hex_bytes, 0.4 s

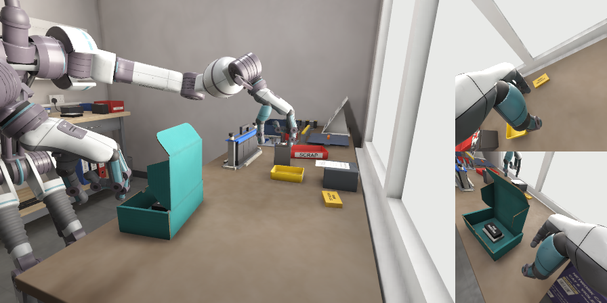R -250 210 467, -4 97 25, 98 0 17, 31, tips 21 23 154, 22 93 155, 8 54 93. L 157 179 819, -2 100 1, -97 -3 23, 46, tips 21 -12 153, 21 -104 155, 9 -54 93. Base. Camera 364, 0 26 97, 100 0 0

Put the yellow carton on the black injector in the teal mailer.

800800800800800800BD28008008008008008008008008007CB37185D8137F27E69C7800800800800800800800800800800800800
